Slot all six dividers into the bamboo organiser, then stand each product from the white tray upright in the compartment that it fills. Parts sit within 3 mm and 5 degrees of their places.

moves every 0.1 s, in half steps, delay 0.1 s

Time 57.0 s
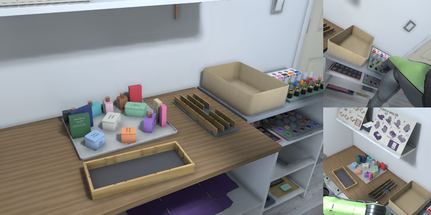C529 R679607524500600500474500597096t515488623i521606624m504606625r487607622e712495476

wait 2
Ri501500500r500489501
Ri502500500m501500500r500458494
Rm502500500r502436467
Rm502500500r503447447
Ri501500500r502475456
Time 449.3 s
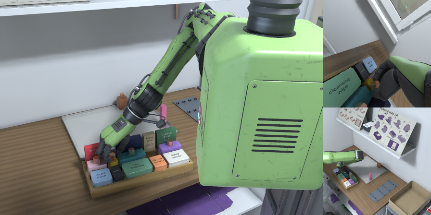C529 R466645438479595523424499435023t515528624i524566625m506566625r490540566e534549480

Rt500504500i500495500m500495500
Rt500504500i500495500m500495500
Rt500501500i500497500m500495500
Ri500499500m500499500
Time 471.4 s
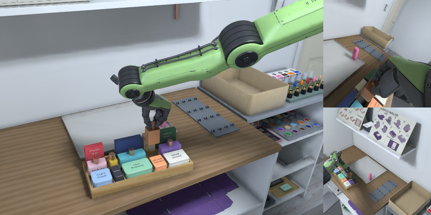C529 R497625452491599513577498564011t515533624i524559626m507558626r490543556e549551423

R500546500e500546500
R500536500e501546504
R498520500e501534504
hold
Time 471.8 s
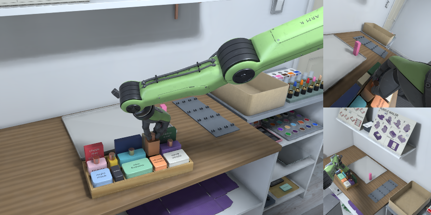C529 R497635452491599513577499564011t515533624i524559626m507558626r490543556e549561423

hold
hold
R502498500
hold
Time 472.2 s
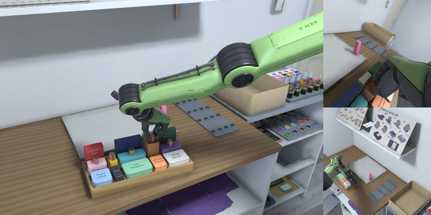C529 R497636452491599513577498564011t515533624i524559626m507558626r490543556e549562423

R502494500500502500500
R502488500502502498500
R502488500502502498500
R504494499
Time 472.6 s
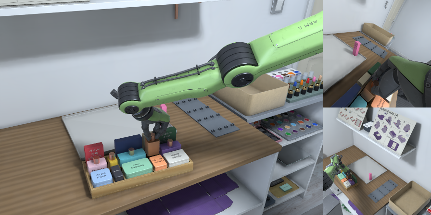C529 R497634452492599514578497563011t515533624i524559626m507558626r490543556e549562423

hold
hold
R500498500
R500496498
R500492498
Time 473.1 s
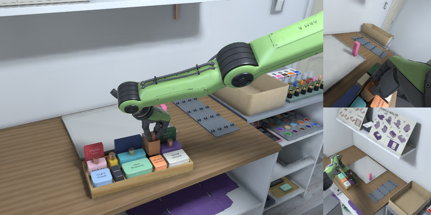C529 R497634452493599514578497563011t515533624i524559626m507558626r490543556e549562423

hold
hold
hold
R500502500
R500510500e498508498
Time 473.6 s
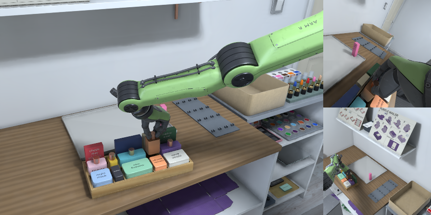C529 R497633452493599514578496563011t515533624i524559626m507558626r490543556e549562423

R500518500e498516500
R500516500e498516500
Re498506500
hold
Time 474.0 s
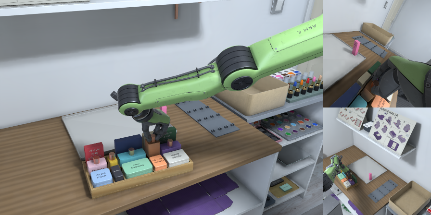C529 R497636452493599514578497563011t515533624i524559626m507558626r490543556e549565423

hold
hold
hold
R500502498
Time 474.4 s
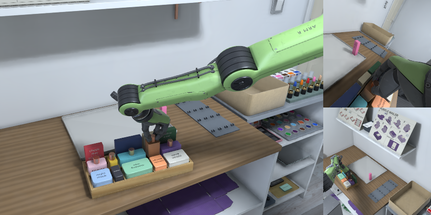C529 R497636452493599514578497563011t515533624i524559626m507558626r490543556e549565423

R500510498e500512500
R500516500e500520500
R500512500e498516500
hold
